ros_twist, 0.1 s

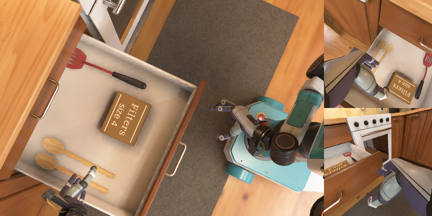R 310 77 686, 60 40 -69, 55 -83 0, 72, tips 15 4 122, 21 91 122, 4 91 123, -12 91 119, -28 91 103. L 594 378 818, 0 -73 -68, -47 -60 64, 72, tips 15 -4 122, 21 -91 122, 4 -91 122, -12 -91 119, -28 -92 103. Camera 456 197 1671, 3 -9 -100, -90 -43 1

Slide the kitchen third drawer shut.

right_twist: {linear: {x: 0.000, y: 0.000, z: 0.000}, angular: {x: 0.00, y: 0.00, z: 0.00}}
right_gripper: {position: 0.072}
right_thumb: {thumb_x: 0.000, thumb_y: 0.000, thumb_z: 0.000}
right_index: {index_x: 0.000, index_y: 0.000, index_z: 0.000}
right_middle: {middle_x: 0.000, middle_y: 0.000, middle_z: 0.000}
right_ring: {ring_x: 0.000, ring_y: 0.000, ring_z: 0.000}
right_little: {little_x: 0.000, little_y: 0.000, little_z: 0.000}
left_twist: {linear: {x: 0.004, y: 0.012, z: 0.009}, angular: {x: 0.00, y: 0.00, z: 0.00}}
left_gripper: {position: 0.073}
left_thumb: {thumb_x: 0.000, thumb_y: 0.000, thumb_z: 0.000}
left_index: {index_x: 0.000, index_y: 0.000, index_z: 0.000}
left_middle: {middle_x: 0.000, middle_y: 0.000, middle_z: 0.000}
left_ring: {ring_x: 0.000, ring_y: 0.000, ring_z: 0.000}
left_little: {little_x: 0.000, little_y: 0.000, little_z: 0.000}
